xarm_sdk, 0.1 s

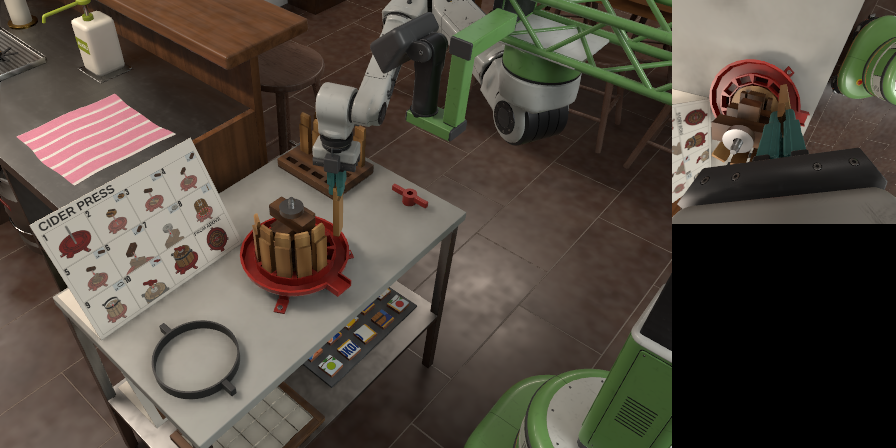R 652 194 246, 0 0 -100, -90 -44 0, 8. Base. Camera -80 1005 1172, 49 -54 -69, -74 -67 0
arm.set_servo_cartesian([652.2, 194.1, 245.9, 179.8, 0.0, -63.9])
arm.set_gripper_position(73)
base.move(0.0, 0.0, 0.0)

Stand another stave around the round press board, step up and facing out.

arm.set_servo_cartesian([646.3, 218.2, 237.1, 179.8, 0.0, -61.3])
arm.set_gripper_position(1)
